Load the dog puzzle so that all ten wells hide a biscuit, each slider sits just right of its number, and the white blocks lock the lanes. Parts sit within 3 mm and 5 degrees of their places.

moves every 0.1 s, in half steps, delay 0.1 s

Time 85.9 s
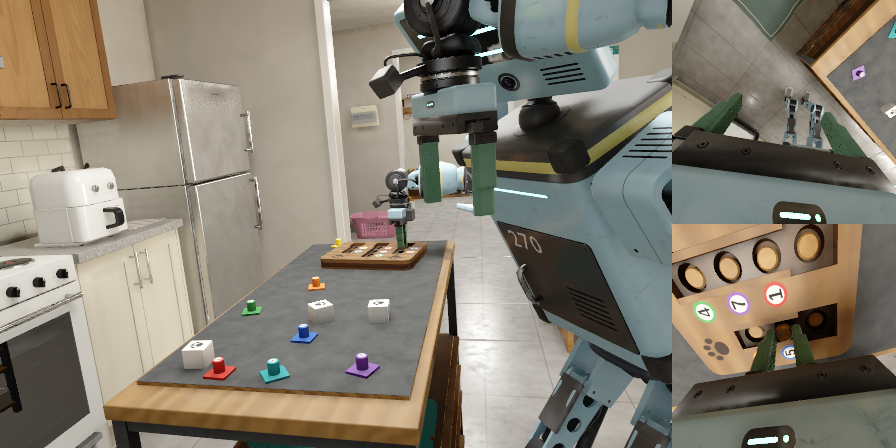C510 R548592646500600500542501591023e620540617 L536520394500600500475500597110e601480354

R500512500500500500506
R500506500
hold
hold
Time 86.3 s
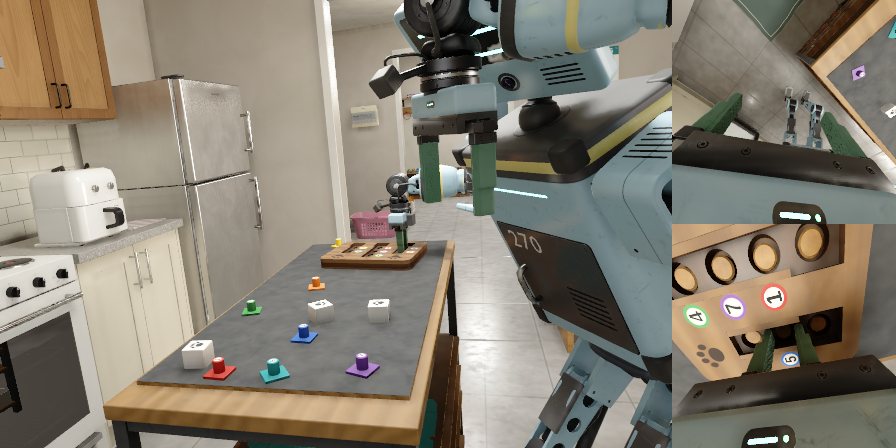C510 R549596646499600499542501591029e620540617 L536520394500600500475500597110e601480354

R500496500
R500482500e500502500
R499466499e497500503
R491458483500496500500
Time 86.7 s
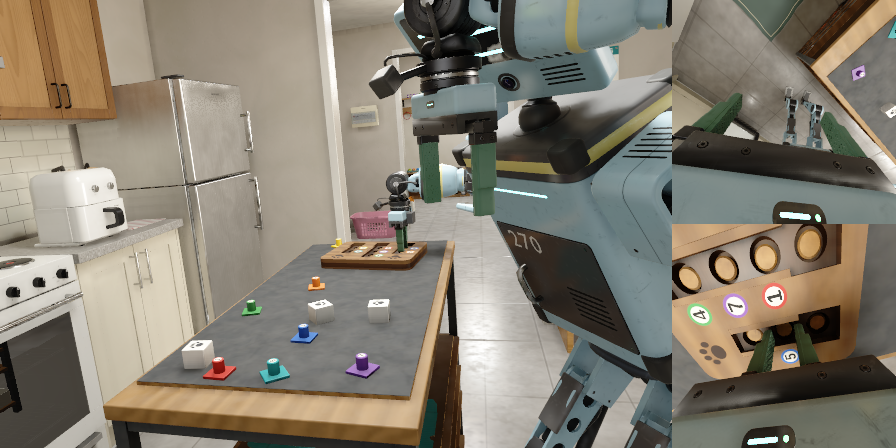C510 R548594646499600499542501591029e620540617 L536520394500600500475500597110e601480354

R482458462500494500500
R469468432500492500500
R460482410500488500511e482498507
R454492398499486499500e473504510
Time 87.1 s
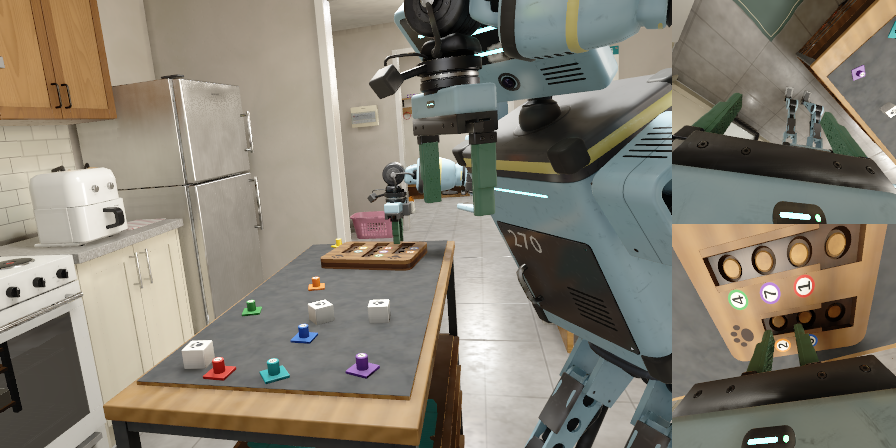C510 R544586635499600500537501593030e619538618 L536520394500600500475500597110e601480354

R453498397499488499500e460502514
R453500397500488500500e453496516
R453500397500488500500e448492516
R453500397499486501500e438492514
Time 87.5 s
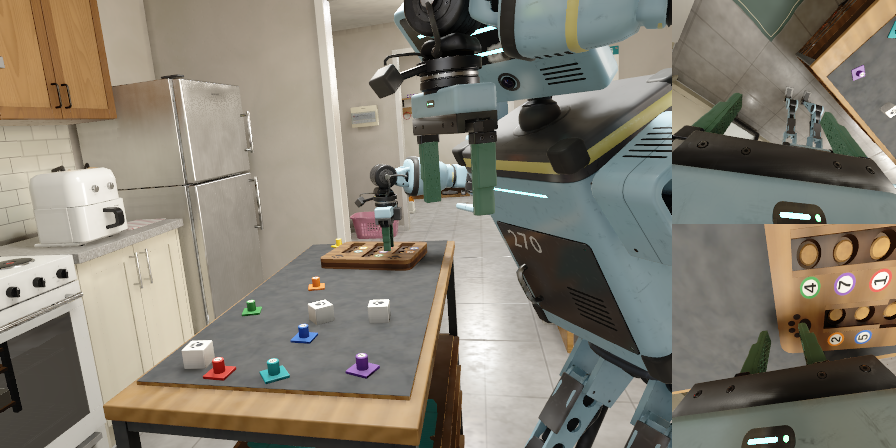C510 R534585613500600500528500596040e611538621 L536520394500600500475500597110e601480354

R452500398499486501500e425490513
R454502398499488499500e415488512
R454500398499488499500e408486507
R453500397499488501500
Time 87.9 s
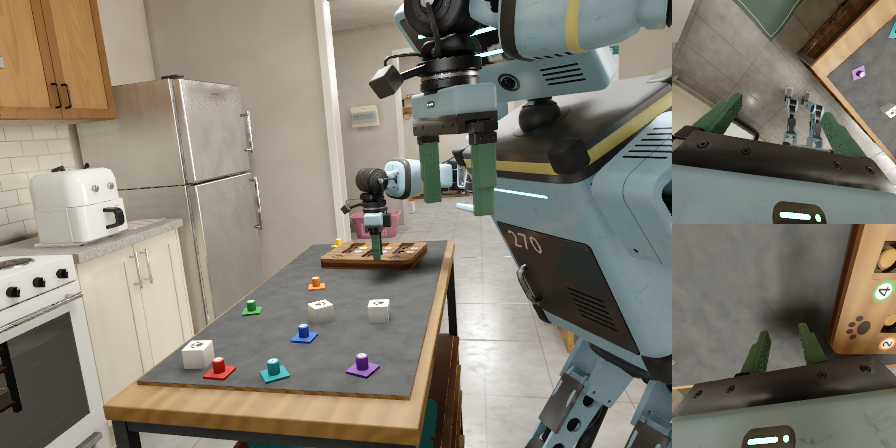C510 R524586591500600500518500598040e595536624 L536520394500600500475500597110e601480354

R452500398499488501500
R454502398500486500500
R453500397500486500500
R453500397500488500500
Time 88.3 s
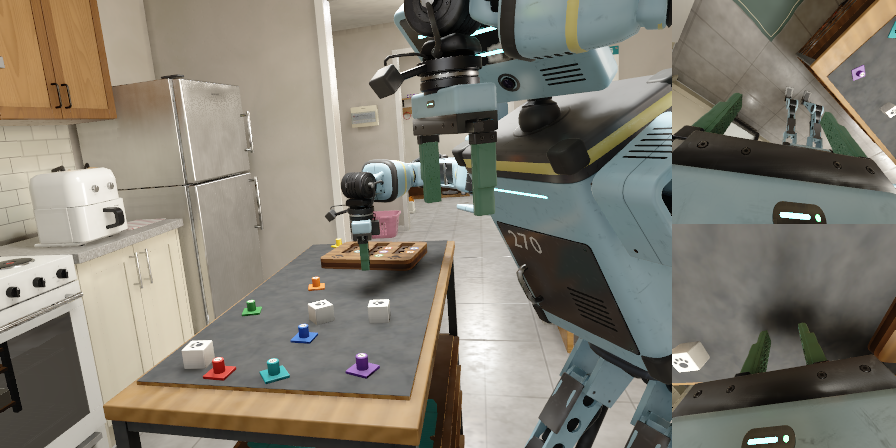C510 R513585569500600500509500600040e572531622 L536520394500600500475500597110e601480354

R453500397499488501500
R453500397499488501500e391474448
R453500400500488500500
R453498400500486500500
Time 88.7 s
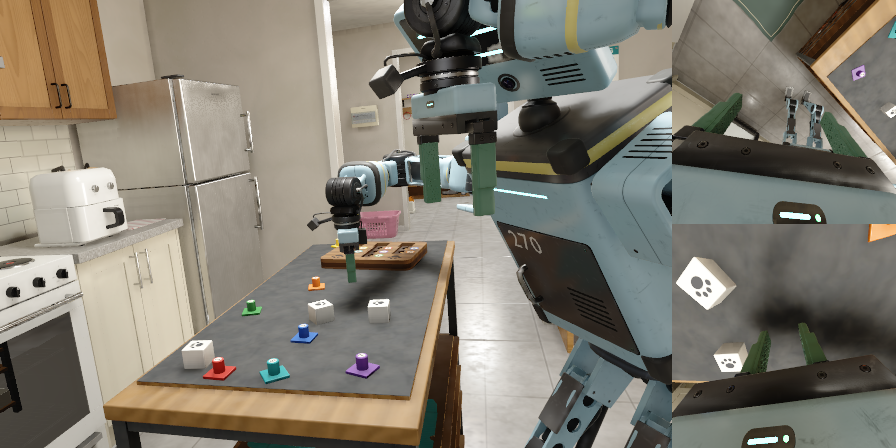C510 R503585546500600500500500600040e547526613 L536520394500600500475500597110e601480354

R454502398499486499500
R453502397499488501500
R453500397499488501500
R454500398499488501500e433486408
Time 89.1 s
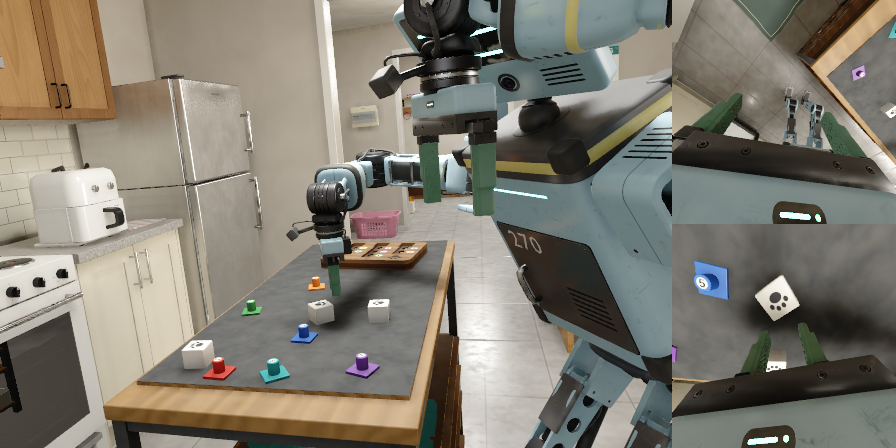C510 R493586524500600500490500600040e527523596 L536520394500600500475500597110e601480354

R453500397500486500500
R452498398500486500500
R454502398500488500500
R454500398499488501500
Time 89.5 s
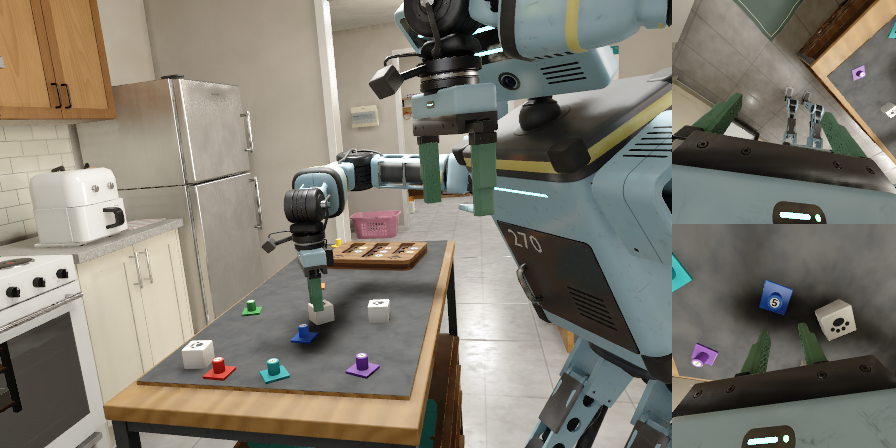C510 R483585502501600500480500598040e514521575 L536520394500600500475500597110e601480354

R454500398499488501500
R453500400499488501500
R453500400499488501500
R454502407500486503500
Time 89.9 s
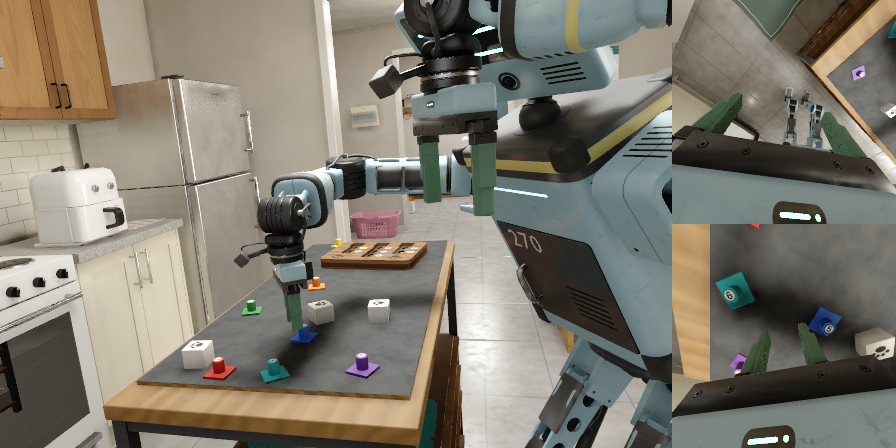C510 R473585480501600500472500596040e507523552 L536520394500600500475500597110e601480354

R462508419501486501500
R472512441500490500500
R480512460499494501500
R489508483500496503500
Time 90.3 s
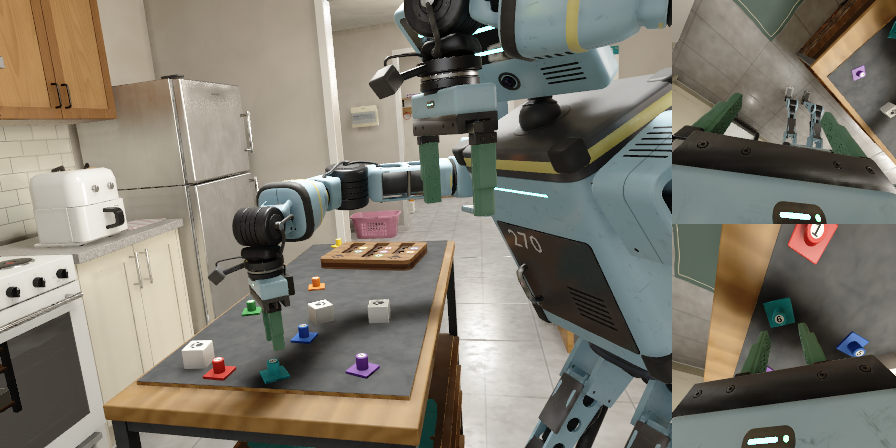C510 R466587464501600500464500593040e507526530 L536520394500600500475500597110e601480354

hold
R497500503
R499500501
R499502501
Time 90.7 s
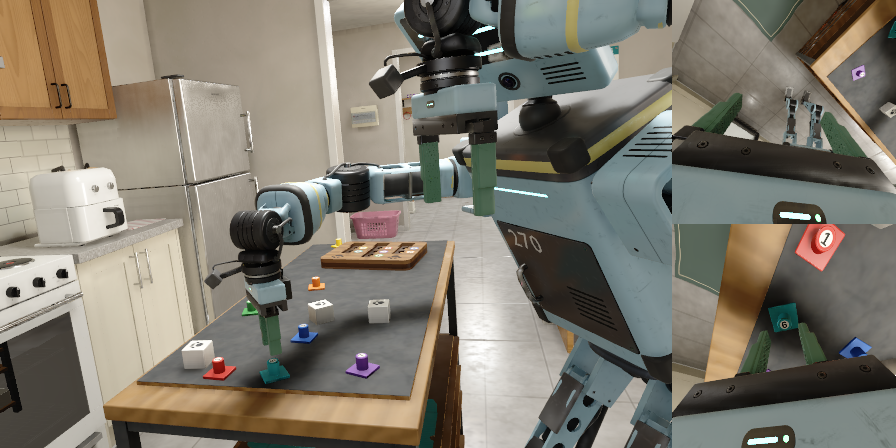C510 R465588463500600500462500593040e507527526 L536520394500600500475500597110e601480354

R499512501
R496522501499502499500
R497536500
R500542500
